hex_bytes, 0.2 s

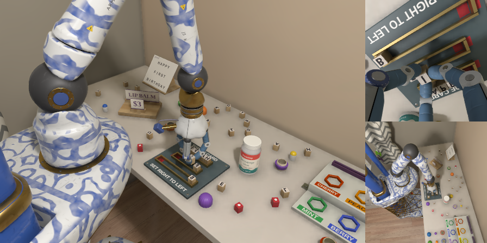R 24 579 670, 0 100 0, 27 0 96, 14, tips 0 -16 146, 10 6 144, -14 8 147. Base. Camera 1361, 0 56 83, 100 0 0

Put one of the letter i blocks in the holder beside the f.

7E47F087B8008007F6FF6800800800800800800800800800800800800
